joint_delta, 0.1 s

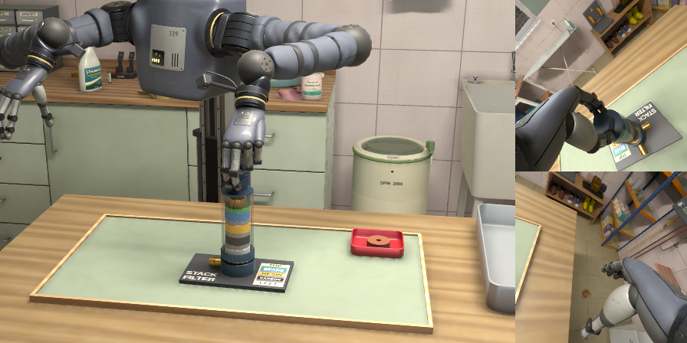R joints 81 15 -72 92 -134 94 -112, 594 7 241, 0 0 -100, 100 0 0, 96, tips 15 -12 123, 21 106 124, 4 106 125, -13 107 122, -28 104 102. L joints 116 84 -117 96 69 -59 41, 529 538 211, -1 1 -100, -92 -39 0, 30, tips 16 -24 124, 23 -69 125, 6 -69 125, -10 -43 56, -22 -42 51. Torso joints 750. Base. Camera 1604 1353 693, -77 -55 -33, -58 81 0

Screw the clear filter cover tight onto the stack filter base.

R500499500500500501500500 L482515521438686566161485t500478494i499512497m499510496r500500500l500500500 B500500500
